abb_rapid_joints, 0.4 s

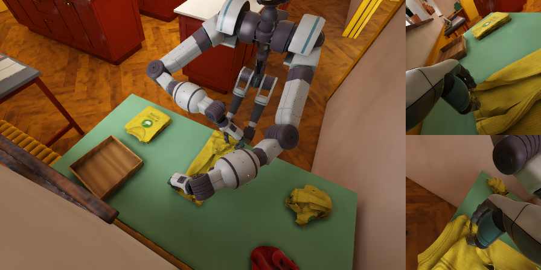R joints 79 38 -79 120 70 -58 -13, 491 69 50, 1 1 -100, 0 100 1, 38, tips 21 29 154, 30 87 155, 6 87 154. L joints 81 12 -51 55 79 -76 -62, 849 -38 37, 0 0 -100, 0 100 0, 38, tips 21 -29 153, 30 -87 154, 6 -87 155. Torso joints 485. Base. Camera 1106 192 974, -51 -26 -82, -48 87 2
T_ROB_R: MoveAbsJ [78.6,37.5,-78.6,120.3,69.8,-57.9,-13.1], vmax, fine, tool0;
T_ROB_R: g_MoveTo 38.1;
T_ROB_R: Set_thumb [21.2,28.8,153.6];
T_ROB_R: Set_index [29.8,87.3,154.7];
T_ROB_R: Set_middle [5.8,87.3,154.4];
T_ROB_L: MoveAbsJ [81.3,11.6,-51.3,55.0,79.4,-75.9,-61.7], vmax, fine, tool0;
T_ROB_L: g_MoveTo 37.8;
T_ROB_L: Set_thumb [21.4,-28.6,153.5];
T_ROB_L: Set_index [29.7,-87.0,154.5];
T_ROB_L: Set_middle [5.8,-86.6,154.6];
Set_torso [484.9];
Set_base [0.0,0.0,0.0];

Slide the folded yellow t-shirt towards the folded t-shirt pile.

T_ROB_R: MoveAbsJ [78.7,35.9,-78.6,119.8,68.9,-58.3,-11.9], vmax, fine, tool0;
T_ROB_R: g_MoveTo 38.2;
T_ROB_R: Set_thumb [21.3,28.9,153.6];
T_ROB_R: Set_index [29.7,87.9,154.6];
T_ROB_R: Set_middle [5.5,88.1,154.5];
T_ROB_L: MoveAbsJ [81.2,12.3,-50.9,55.5,79.6,-76.3,-61.9], vmax, fine, tool0;
T_ROB_L: g_MoveTo 37.7;
T_ROB_L: Set_thumb [21.4,-28.7,153.5];
T_ROB_L: Set_index [29.9,-87.7,154.3];
T_ROB_L: Set_middle [5.9,-86.7,154.5];
